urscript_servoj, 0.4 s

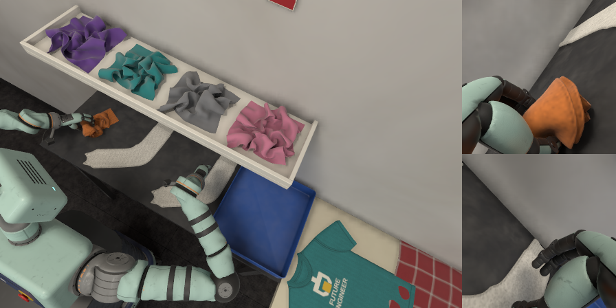R joints 54 84 -13 131 96 -101 88, 524 -279 902, 8 0 -100, 100 0 8, 43, tips 13 12 104, 18 67 105, 3 68 105. L joints 109 108 -109 135 31 -22 77, 515 266 827, 30 -16 -94, -83 44 -35, 20, tips 13 -24 104, 17 -56 105, 3 -57 105. Torso joints 100. Base. Camera 230 -444 1776, 45 12 -89, 46 -88 12
servoj([0.9456, 1.4631, -0.2327, 2.2779, 1.6694, -1.7623, 1.5361]) # right
rq_move(119) # right
set_thumb([0.013, 0.012, 0.104]) # right
set_index([0.018, 0.067, 0.105]) # right
set_middle([0.003, 0.068, 0.105]) # right
servoj([1.9107, 1.8772, -1.9015, 2.3539, 0.5492, -0.3821, 1.3495]) # left
rq_move(191) # left
set_thumb([0.013, -0.024, 0.104]) # left
set_index([0.017, -0.056, 0.105]) # left
set_middle([0.003, -0.057, 0.105]) # left
set_torso([0.100])
set_base([0.000, 0.000, 0.0000])

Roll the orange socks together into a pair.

servoj([0.9446, 1.4632, -0.2321, 2.2780, 1.6692, -1.7616, 1.5357]) # right
set_index([0.018, 0.068, 0.105]) # right
servoj([2.1128, 1.7871, -1.9287, 2.2704, 1.3777, -0.6496, 0.8406]) # left
rq_move(207) # left
set_thumb([0.013, -0.027, 0.103]) # left
set_index([0.017, -0.054, 0.104]) # left
set_middle([0.003, -0.056, 0.105]) # left
set_base([0.000, 0.000, 0.0001])
